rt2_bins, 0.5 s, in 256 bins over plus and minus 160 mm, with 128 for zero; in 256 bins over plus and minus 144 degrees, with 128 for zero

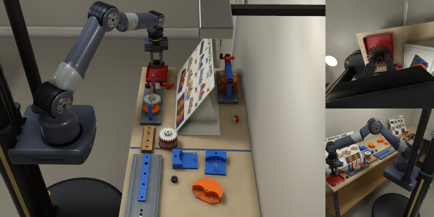R 413 491 891, 0 0 -100, 99 14 0, 30. Base. Camera 527 -1120 2022, -4 75 -67, 100 4 -2

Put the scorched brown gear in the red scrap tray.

0 128 129 107 128 128 128 208 128 128 128
